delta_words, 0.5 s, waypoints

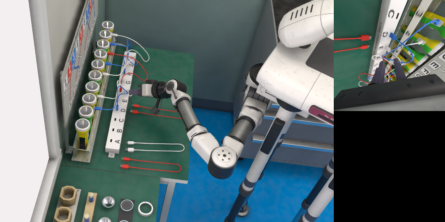R 30 1390 1307, -69 60 40, -72 -51 -47, 25. Base. Camera 2285, 9 75 66, 99 -12 0

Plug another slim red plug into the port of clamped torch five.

R right 22 away 14 tipnear 48 cw 35 tipleft 13 B500500500
